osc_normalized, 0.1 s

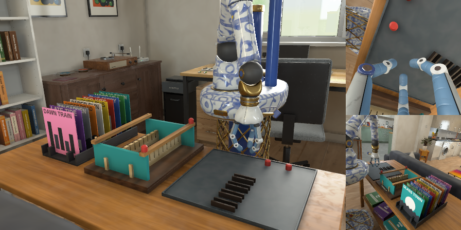R 373 203 89, 1 0 -100, 100 1 1, 30, tips 0 -23 147, 20 11 146, -20 12 146. Base. Camera 1284 512 502, -79 -53 -30, -54 84 -4

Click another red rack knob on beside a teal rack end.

[-0.093, 0.088, -0.047, 0.000, 0.000, 0.000, 0.57, 0.000, 0.000, 0.000, 0.000, 0.000, 0.000, 0.000, 0.000, 0.000, 0.000, 0.000, 0.000]
